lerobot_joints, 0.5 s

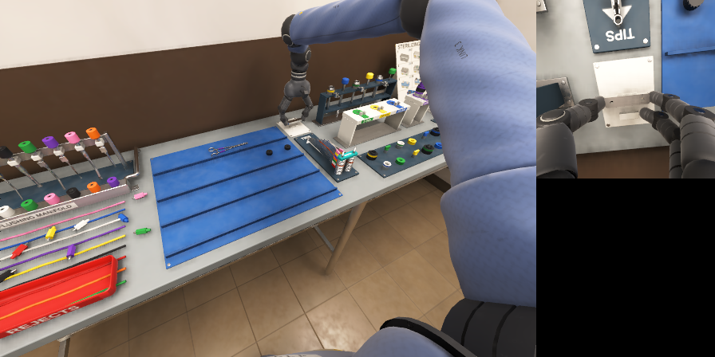R joints 112 26 -132 63 -70 32 33, 980 -360 42, -1 0 -100, -3 100 1, 62, tips 0 -44 176, 15 46 178, -15 35 177. Torso joints 603. Base. Head -14 44. Camera 138 -25 537, 69 -17 -70, -24 -97 0
{"j1.pos": 112.3, "j2.pos": 26.0, "j3.pos": -132.5, "j4.pos": 62.8, "j5.pos": -70.0, "j6.pos": 32.3, "j7.pos": 33.1, "grip.pos": 41, "thumb_x.pos": 0.0, "thumb_y.pos": -43.9, "thumb_z.pos": 176.3, "index_x.pos": 15.2, "index_y.pos": 46.3, "index_z.pos": 178.4, "middle_x.pos": -15.2, "middle_y.pos": 35.1, "middle_z.pos": 177.2, "t1.pos": 602.6, "forward.pos": 0.0, "left.pos": 0.0, "turn_left.pos": 0.0, "pan.pos": -14.1, "tilt.pos": 44.1}

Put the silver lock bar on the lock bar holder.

{"j1.pos": 111.3, "j2.pos": 26.2, "j3.pos": -132.1, "j4.pos": 62.9, "j5.pos": -69.0, "j6.pos": 31.1, "j7.pos": 33.7, "grip.pos": 31, "thumb_x.pos": 0.0, "thumb_y.pos": -35.3, "thumb_z.pos": 175.1, "index_x.pos": 15.2, "index_y.pos": 33.7, "index_z.pos": 176.9, "middle_x.pos": -15.2, "middle_y.pos": 35.5, "middle_z.pos": 177.3, "t1.pos": 602.7, "forward.pos": 0.0, "left.pos": 0.0, "turn_left.pos": 0.0, "pan.pos": -14.0, "tilt.pos": 44.2}
